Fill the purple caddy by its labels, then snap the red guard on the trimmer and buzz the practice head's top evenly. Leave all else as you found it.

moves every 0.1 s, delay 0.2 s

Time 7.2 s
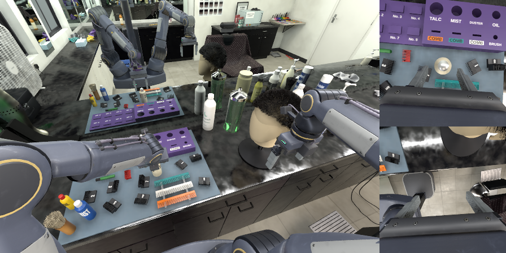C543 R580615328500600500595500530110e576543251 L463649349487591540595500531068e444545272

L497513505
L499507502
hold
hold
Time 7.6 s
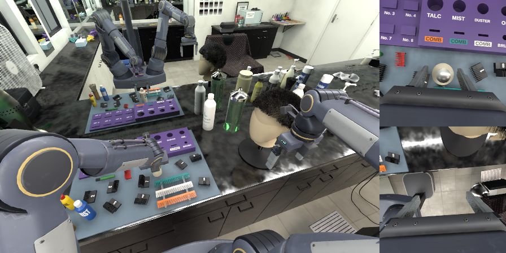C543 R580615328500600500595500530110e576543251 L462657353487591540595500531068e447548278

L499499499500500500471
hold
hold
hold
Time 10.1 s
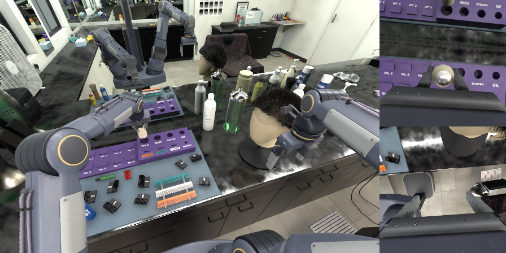C543 R580615328500600500595500530110e576543250 L438640396487591540595500531043e435566297

hold
L500508500500500499500
L500517500
L499517499
L499511499
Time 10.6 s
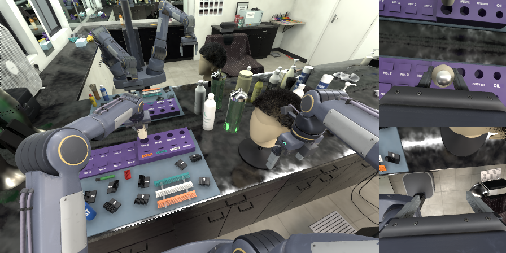C543 R580615328500600500595500530110e576543251 L438642396487591540595500531043e434567298

hold
hold
hold
hold
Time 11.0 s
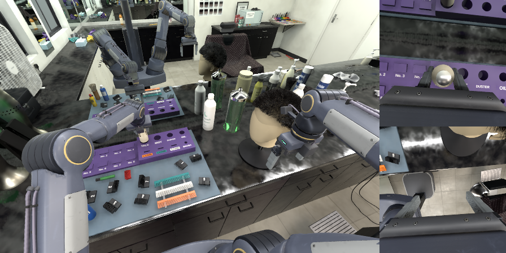C543 R580615328500600500595500530110e576543251 L438647396487591540595500531043e434569299

L499500498
L499502498499500500500
L499504498
L499505499
L499508498
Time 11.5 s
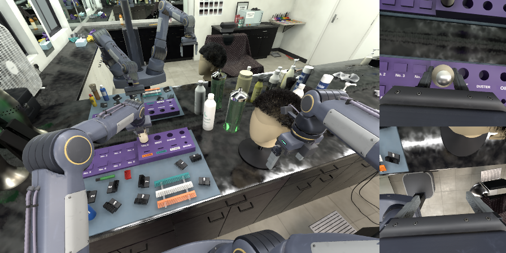C543 R580615328500600500595500530110e576543251 L438648396487591539595500531043e434569299

L500512498
L500513499
L499511499
L499507499
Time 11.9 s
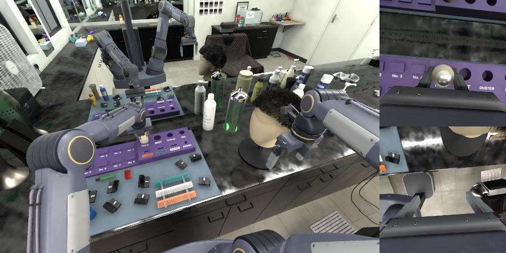C543 R580615328500600500595500530110e576543251 L438653396487591539595500531043e435570300

L500503498
L500501498
hold
hold
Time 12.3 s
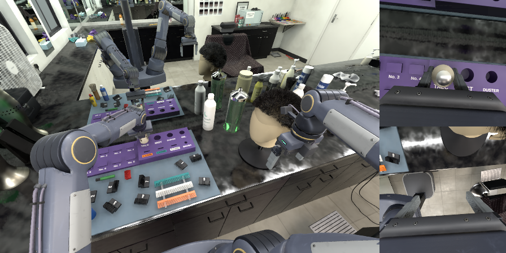C543 R580615328500600500595500530110e576543251 L438656396487591539595500531043e435572301

L500499499500500500512
hold
hold
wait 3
L500492495
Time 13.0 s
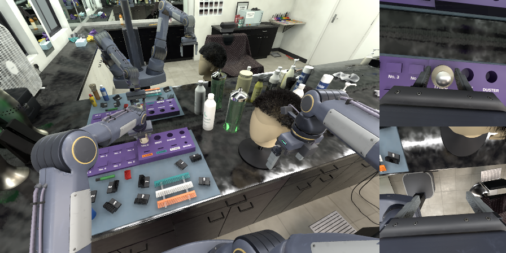C543 R580615328500600500595500530110e576543251 L438656396487591539595500531055e435572302

L502478490
L503464482501501500500
L502457473500504500500e489470472
L496459463500508500505e481468464
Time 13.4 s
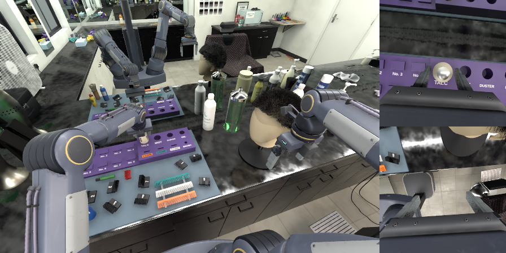C543 R580615328500600500595500530110e576543250 L439650393487591539595500531055e435569299

L486470452500511500500
L480482444500512500500
L477489443500512500500
L475491442500513500500
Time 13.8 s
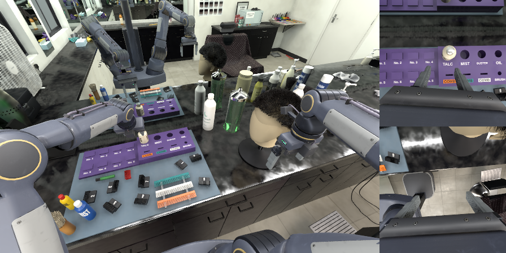C543 R580615328500600500595500530110e576543251 L436635376492591541598500518055e428554283

L475493442499512500500
L475495443499511499500
L475497443500512499500
L474498442500512500500
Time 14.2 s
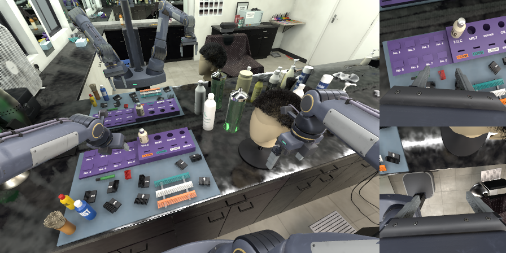C543 R580615328500600500595500530110e576543251 L426631351500591542600500500060e417545259

L474499442499512500500
L474500442499512500500
L475502444500512500500
L475505445500513500500
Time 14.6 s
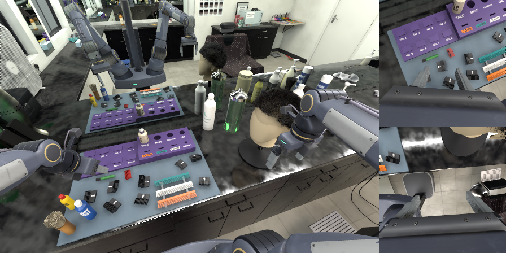C543 R580615328500600500595500530110e576543251 L415631327508591542598500482060e415542235

L477508448499514500500
L481513457499513500500
L489518474500511500500
L495516488500508500500
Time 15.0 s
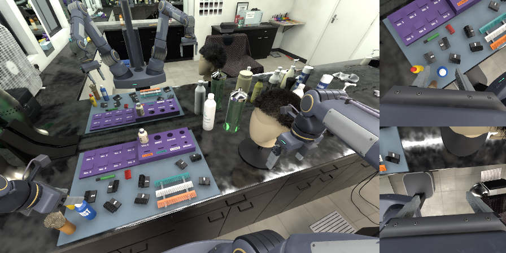C543 R580615328500600500595500530110e576543252 L405633303516590540593500463060e423540220

L498508495
hold
hold
hold
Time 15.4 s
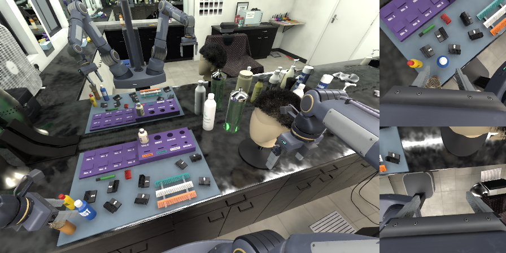C543 R580615328500600500595500530110e576543251 L403639298520590538589500455060e423540221

L500500500
L500501501
L502507504500501500500
L504514507500501501500
L505519508
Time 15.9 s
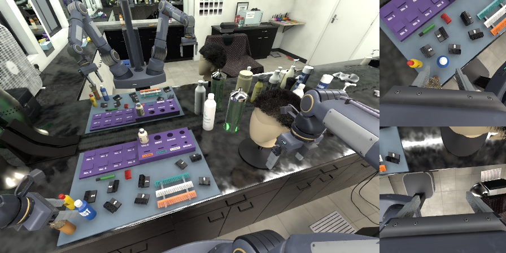C543 R580615328500600500595500530110e576543251 L403639299519590538589500455060e423540221

L505521509
L505522509
L505522508
L504518507
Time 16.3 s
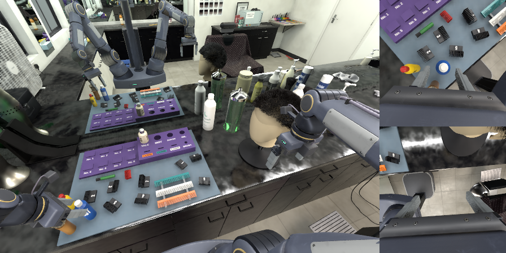C543 R580615328500600500595500530110e576543251 L405648303519591538589500454060e418541227

L503514506
L502507503
L501502500
hold
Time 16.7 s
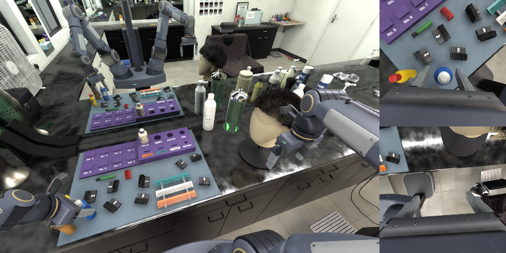C543 R580615328500600500595500530110e576543251 L407656306519591537589500454060e412543235

L500499499500500500471
hold
hold
hold
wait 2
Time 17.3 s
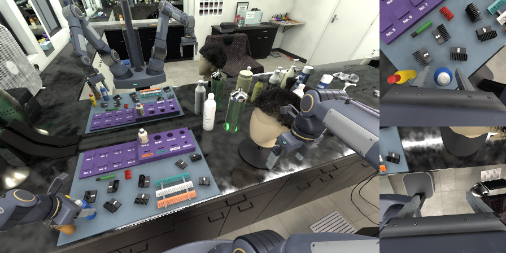C543 R580615328500600500595500530110e576543251 L407656306519591537589500454053e412543236

hold
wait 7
L500485500
L501468501
L503453504
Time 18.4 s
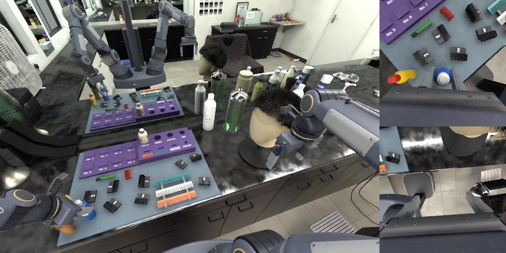C543 R580615328500600500595500530110e576543251 L407656306519591538589500454036e412543236

L506445508
L509443516500497500500
L512445524500494500500
L516450532500492499500
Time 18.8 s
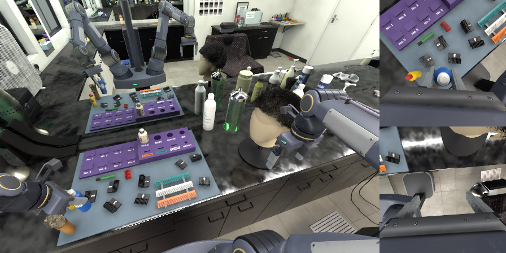C543 R580615328500600500595500530110e576543251 L408637308519591538589501454036e420541225

L520453538500491499500
L522461542500490500500
L524467546501488500500
L526474550501487500500
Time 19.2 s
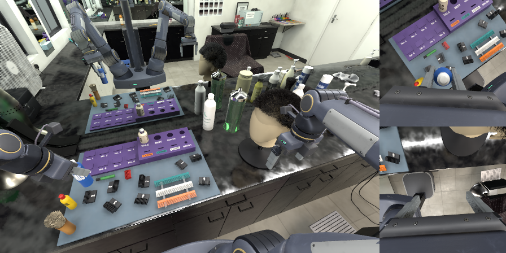C543 R580615328500600500595500530110e576543251 L415615322515591539593500464036e420541225

L527480551501487500500
L528486554501486499500
L528491554501486499500
L528497554500486500500
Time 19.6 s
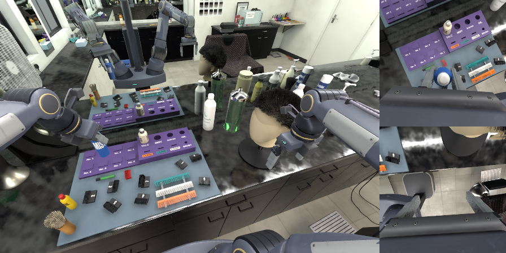C543 R580615328500600500595500530110e576543251 L426603343507591541598501482036e416542242

L528502553501486500500
L527509552501487500500
L527515552501487500500
L525522550501487500500
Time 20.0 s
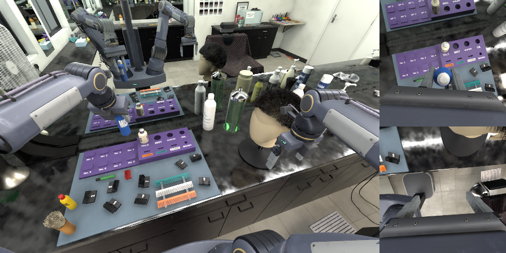C543 R580615328500600500595500530110e576543251 L438601368499591541600500503036e422547267

L524530547501487500500
L520539541501489500500
L516546534501492500500
L510547523501495500500
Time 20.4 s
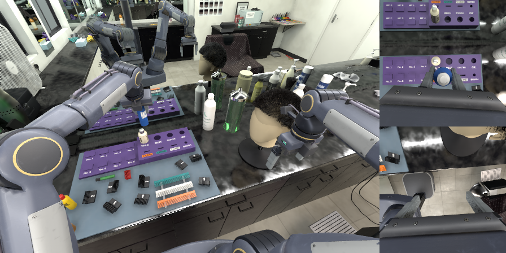C543 R580615328500600500595500530110e576543251 L449611390490591540597500523036e436559290

L505545513
L501536504
L499527500
L499513498
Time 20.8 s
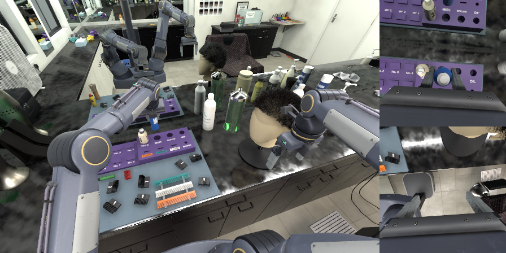C543 R580615328500600500595500530110e576543250 L455631401486591540595501531036e443571302

L499504498
hold
hold
hold
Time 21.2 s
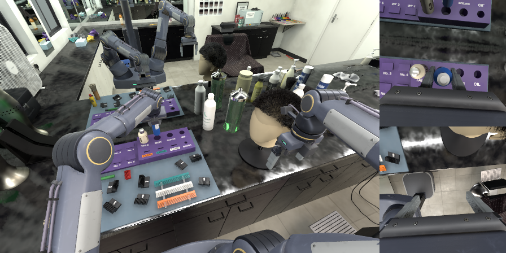C543 R580615328500600500595500530110e576543250 L455639402487591540595500531036e443573303

hold
hold
L498498498
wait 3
L499509499
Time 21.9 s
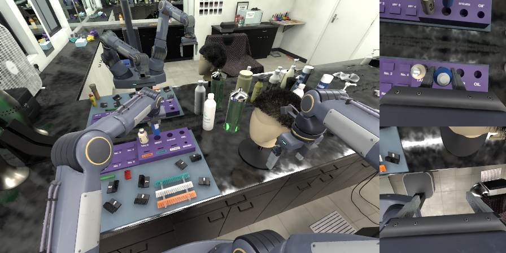C543 R580615328500600500595500530110e576543251 L455638402487591540595500531036e443573303

L499518499499500500500
L499517499
L499510499
hold
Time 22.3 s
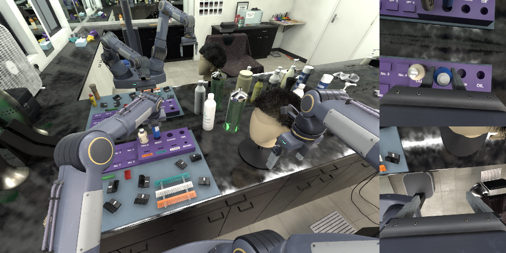C543 R580615328500600500595500530110e576543251 L454643402487591539595501531036e443574304

L500500498
hold
hold
L499500498
L499501498
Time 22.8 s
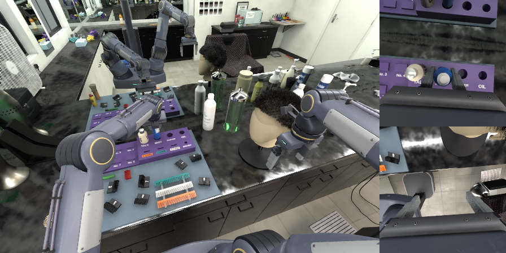C543 R580615328500600500595500530110e576543251 L455646402487591539595501531036e443575305

L499502498
L499504499
L499509499
L500512499
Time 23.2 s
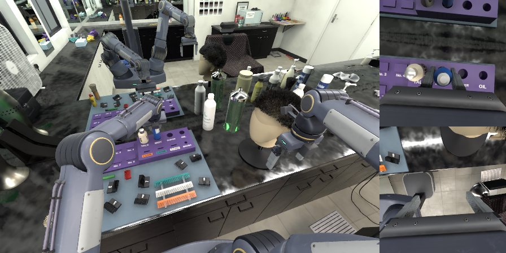C543 R580615328500600500595500530110e576543251 L454646402487591539595501531036e443575305

L500513498
L499511498
L499507499
L499504499
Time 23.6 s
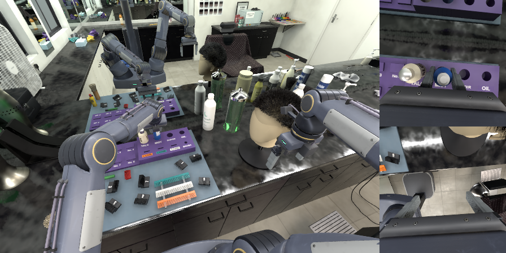C543 R580615328500600500595500530110e576543251 L455651402487591539595501531036e443577306

hold
hold
hold
L499499499500500500512
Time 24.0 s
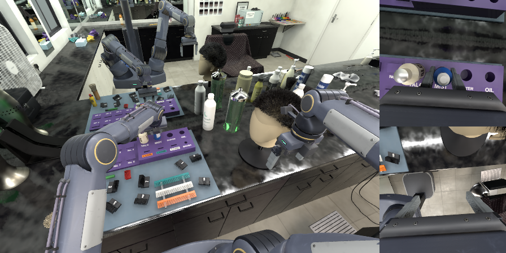C543 R580615328500600500595500530110e576543251 L454654402487591539595501531036e443578306

hold
hold
hold
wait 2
L501491495
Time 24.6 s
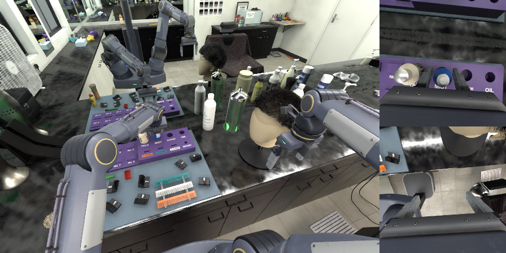C543 R580615328500600500595500530110e576543251 L454654402487591539595501531048e443578306

L502478489
L502464481
L501456474
L493457465501502500500e482463468
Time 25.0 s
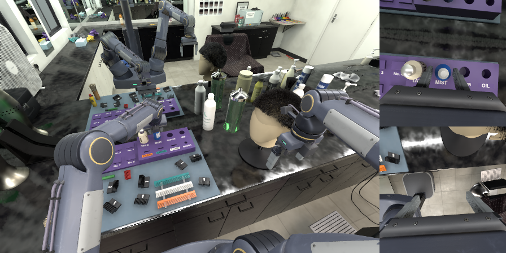C543 R580615328500600500595500530110e576543250 L455648399487591539595501531048e443574304

L481470455502506500500
L472482450503508500512
L468488447504509501500
L468491446504510501500
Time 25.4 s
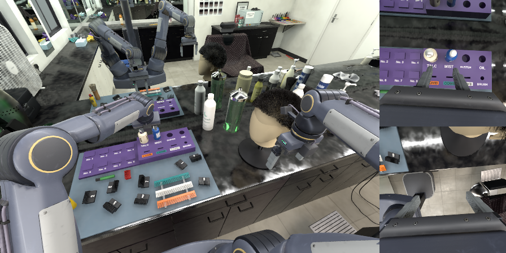C543 R580615328500600500595500530110e576543251 L450633383489590542597500525048e435558290

L468494447504511500500
L468496448504510500500
L467497447504510500500
L468497447504510500500
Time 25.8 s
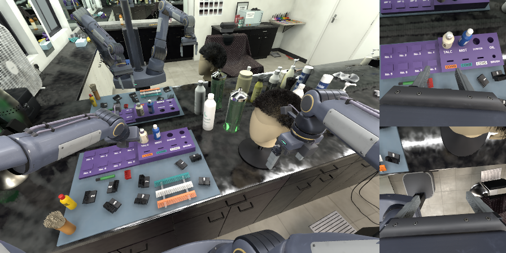C543 R580615328500600500595500530110e576543251 L437629360495586550600500510060e422546265

L468498448504510500500
L469500451504510500500
L472501456504509500500
L474502459503509500500
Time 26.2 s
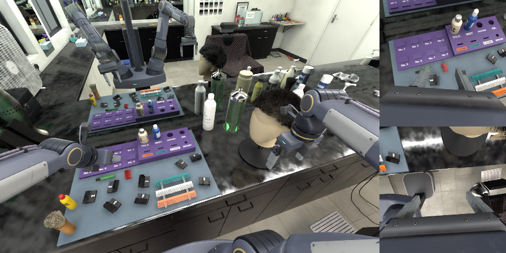C543 R580615328500600500595500530110e576543251 L423628337503583556600500495060e416542239

L475502460503509500500
L476503460503509499500
L475504459504509499500
L471505455505510499500
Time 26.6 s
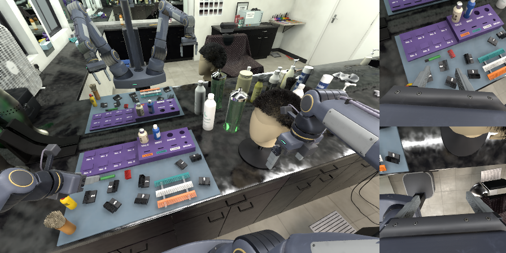C543 R580615328500600500595500530110e576543251 L411629319511580560598500482060e422540222

L469507451505511499500
L469511450504512499500
L470516452504512498500
L471522455504511498500
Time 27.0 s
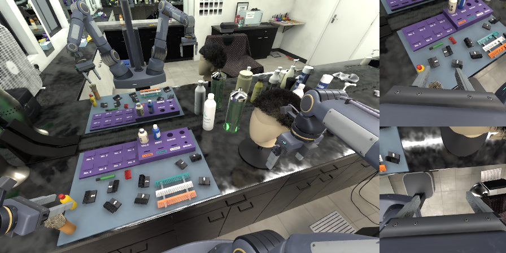C543 R580615328500600500595500530110e576543252 L399632299521575563595500468060e427540216

L477526466503509499500
L487529482
L497524496
L500513499
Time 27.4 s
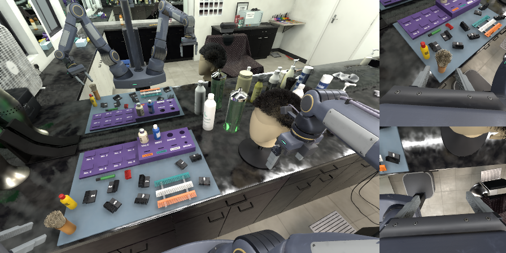C543 R580615328500600500595500530110e576543251 L388642282532570564589500455060e419541226

hold
hold
L501499500
hold
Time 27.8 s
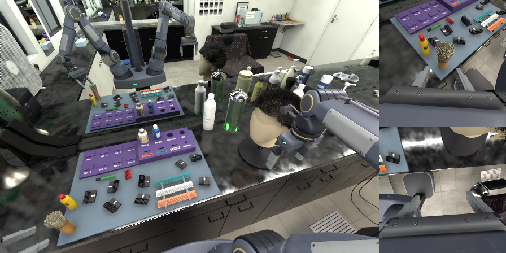C543 R580615328500600500595500530110e576543251 L388647281532571563589500455060e414543231

hold
L501500501
L502500501
hold
hold
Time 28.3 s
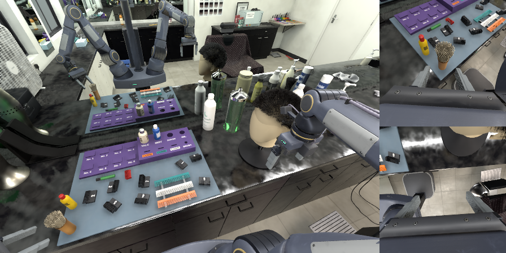C543 R580615328500600500595500530110e576543251 L388647281532571563589500454060e414542231

L501501501
L503506505
L505511509
L507515513
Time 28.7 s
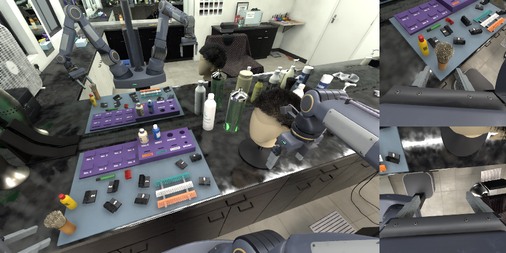C543 R580615328500600500595500530110e576543251 L388647282532571563589500454060e414542231

L508517515
L509517514
L508516514
L506513512e491506516
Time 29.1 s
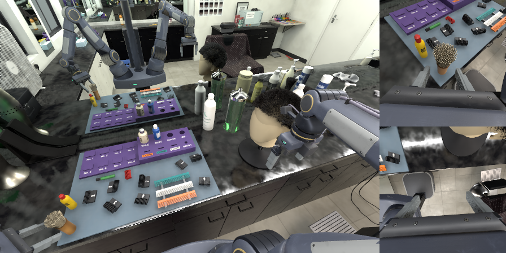C543 R580615328500600500595500530110e576543251 L391653287532571563589500454060e409545235

L506511509
L504506505
hold
hold
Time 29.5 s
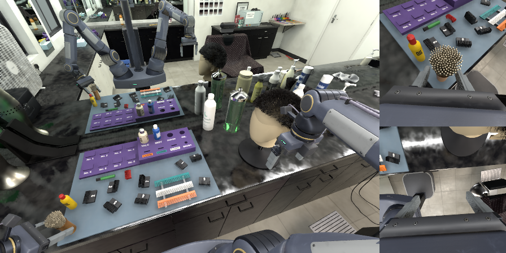C543 R580615328500600500595500530110e576543251 L394660293532571563589500454060e405547242

L500499499500500500471
hold
hold
hold
hold
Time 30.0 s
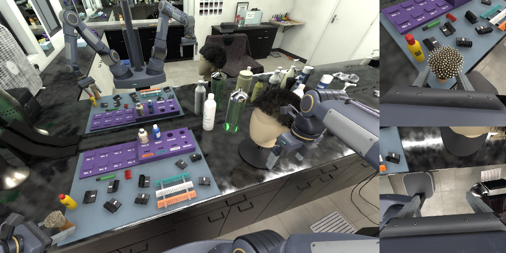C543 R580615328500600500595500530110e576543251 L394660293532571563589500454053e405548242

hold
hold
L500499499500500500495
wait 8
L500500499
hold
hold
L501485501500499500500
L504471505500497500500
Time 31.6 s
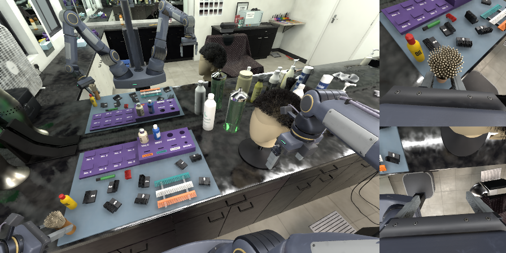C543 R580615328500600500595500530110e576543251 L394660293532571563589500454035e405548242

L513464516500494500500
L521463530500492500500
L527467539501491500500
L530472543501491500500
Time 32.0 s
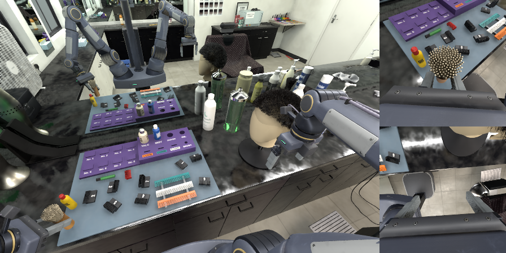C543 R580615328500600500595500530110e576543251 L397650297529571564591500459035e413543234

L532475545500491500500
L531478545500492500500
L530480543501492500500
L529484541500492500500
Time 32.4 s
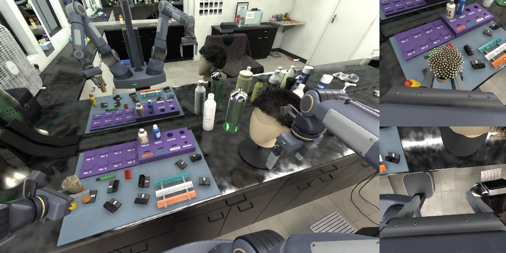C543 R580615328500600500595500530110e576543251 L409637315520571567596500471035e419541225

L528486538500493499500
L526486537501494499500
L525487535501494499500
L528488538500493500500
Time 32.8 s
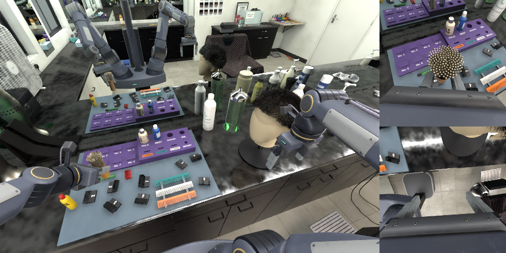C543 R580615328500600500595500530110e576543251 L422630334512571569598500482035e418541232

L530488541500492500500e533495536
L533487545501492500500
L533489546501492500500
L535490548500491500500
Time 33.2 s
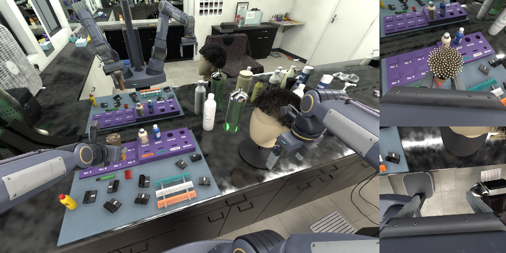C543 R580615328500600500595500530110e576543251 L434625352506571570600500492035e428539246

L534491547500491499500
L534492547501491499500
L534495548501491500500
L534498547501491500500
